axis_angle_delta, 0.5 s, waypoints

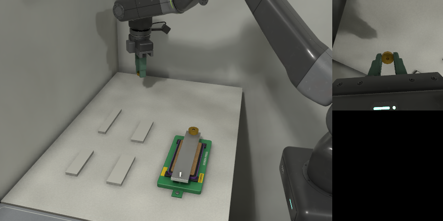R 619 -388 80, 0 0 -100, -52 85 0, 25. Camera 401 703 566, 10 -86 -50, -99 -13 3

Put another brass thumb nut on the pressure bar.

position: -4.6 11.5 0.0; rotation: 0.01 0.01 1.00 38.9; gripper: 1.0
